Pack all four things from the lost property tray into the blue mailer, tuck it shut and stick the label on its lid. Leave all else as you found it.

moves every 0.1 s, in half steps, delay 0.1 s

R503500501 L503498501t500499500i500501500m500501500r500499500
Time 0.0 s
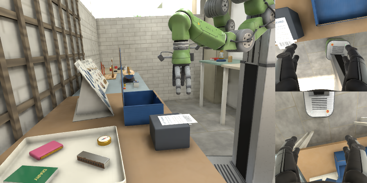C514 R564532503500600500490500401126t518426647i518574647m482574647r482426647e622494546 L542540424500600500510500599126t518574647i518426647m482426647r482574647e611497450

R492498511t500506500i500494500m500494500r500506500 L493500495500520500500t500494500i500506500m500506500r500494500
R476496524t500512500i500489500m500489500r500511500 L481500485500552500500t500488500i500512500m500512500r500488500
R456494541500498500500t500511500i500489500m500489500r500511500 L471502479500576500500t500489500i500512500m500512500r500488500
R442494556t500509499i500489499m500489499r500511499e475498495 L467502477500584500500t500491500i500511500m500511500r500489500e465502485
R429492567500498500500t500506500i500489500m500489500r500511500 L467502477500584500500t500494500i500511500m500511500r500489500e465498485
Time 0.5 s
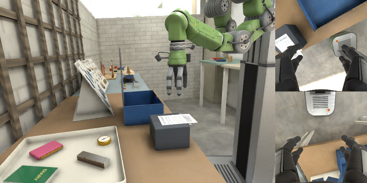C514 R555532511501600500491500400106t518439647i518561647m482561647r482439647e619493546 L536540420501600500555499584106t518561647i518440647m482440647r482560647e605498447

R424490574501496502500t500505500i500489500m500489500r500511500 L467500477499582503500t500495500i500511500m500511500r500489500
R431490584501496502500t500505500i500488500m500488500r500512500e459494504 L468500478499584503500t500495500i500511500m500511500r500489500e482506492
R442490592501496502500t500507500i500489500m500489500r500511500 L470500478498584501500t500493500i500509500m500509500r500491500e464500483
R458488600501494502500t500508500i500489500m500489500r500511500 L470500478500584500500t500492500i500504500m500504500r500496500
R473486607501490502500t500508500i500488500m500488500r500512500 L467500477500584500500t500491500i500503500m500503500r500497500
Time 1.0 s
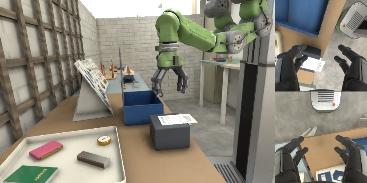C514 R538529533501600499495500400080t518449647i518544647m482544647r482456647e610491547 L527541414500600500597500522082t518551647i518454647m482454647r482546647e595499443

R490488609501486502500t500509500i500488500m500488500r500512500e496498522 L468500478500584500500t500499500i500507500m500507500r500493500e476502490
R506490610501482502500t500509500i500488500m500488500r500512500 L470500478498584501500t500488499i500526496m500526496r500474496
R521490611503482501500t500509500i500488500m500488500r500512500e511502521 L470500478498584501500t500499500i500501500m500501500r500499500e481500490
R530488611503482501500t500510500i500488500m500488500r500512500 L467498477501584502500t500492499i500505499m500505499r500495499
R534488606502482499500t500512500i500494500m500494500r500506500 L467500477500584500500t500503500i500487501m500487501r500514501e456516478
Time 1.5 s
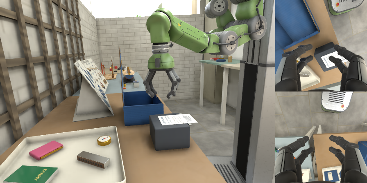C514 R539526562500600499510499400049t518462647i518527647m482527647r482473647e612490553 L518542407500600500586500449063t518543647i518464646m482464646r482536646e586498438

R536490606502482499500t500512500i500494500m500494500r500506500 L467500477498584501500e457522480
R536492606502484499500t500512500 L467502477498584501500e463516481
R537492607502484499500t500504499i500491498m500491498r500509498 L468500478500584500500t500501500i500496500m500496500r500503500
R535492604502484499500t500515495i500476491m500476491r500524491 L470500478501584502500
R535492599503484501500t500501500i500499500m500499500r500501500 L470500478499584503500
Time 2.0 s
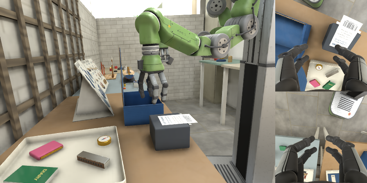C514 R548524590500600499525499403021t518478646i518515645m482515645r482485645e613488558 L509542401501600501526501403073t518544647i518456646m482456646r482544646e576501432

R530490586503486501500t500510498i500491497m500491497r500509497 L470500478498584501500
R525492568502490499500t500496502i500513504m500513504r500487504 L470500478498582501500
R516494543502494499500 L477500483498560501500
L489498492499528503500
Rt500498501
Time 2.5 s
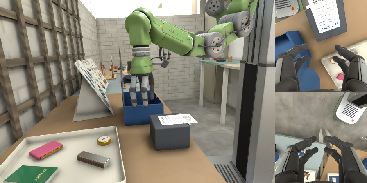C514 R553523605500600500533500406024t518479646i518519646m482519646r482481646e612487563 L502543396500600500469500405073t518544647i518456646m482456646r482544646e569499429

hold
L505498502500500500500
R503500501
hold
L500498500
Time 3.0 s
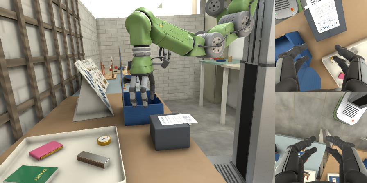C514 R553523605500600500533500405026t518479647i518521646m482521646r482479646e612487563 L503543396500600500468500405073t518544647i518456646m482456646r482544646e570500429

hold
hold
hold
B502502501
R504500503 B508507503
B516514506
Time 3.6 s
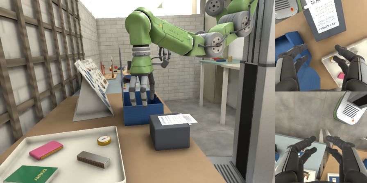C514 R552523604500600500533500406026t518479647i518521646m482521646r482479646e610487562 L502542395500600500469500405073t518544647i518456646m482456646r482544646e568500427

B524522510
B532529513
R493498490 B538535515
B543540517
B547543519
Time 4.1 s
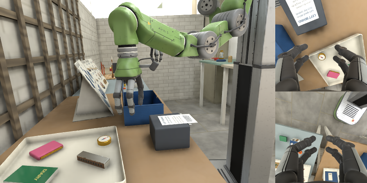C514 R528523585500600500537500407026t518479647i518521646m482521646r482479646e589487546 L488543374500600500473500404073t518544647i518456646m482456646r482544646e553499410

B550545521
B550546521
B550546521
B549545520
B546543519
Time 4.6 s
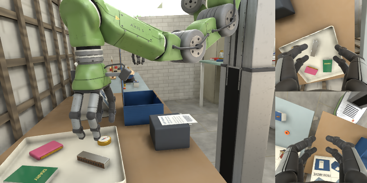C514 R493523554500600500544500410026t518479647i518521646m482521646r482479646e557487520 L470543340500600500481500402073t518544647i518456646m482456646r482544646e532500381

B542539517
B537533515
B531528513
B524521510
B516514506
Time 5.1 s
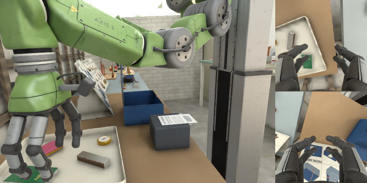C514 R471523530500600500549500413026t518479647i518521646m482521646r482479646e537487500 L458543316500600500486500401073t518544647i518456646m482456646r482544646e519500361

B508507503
hold
hold
hold
hold
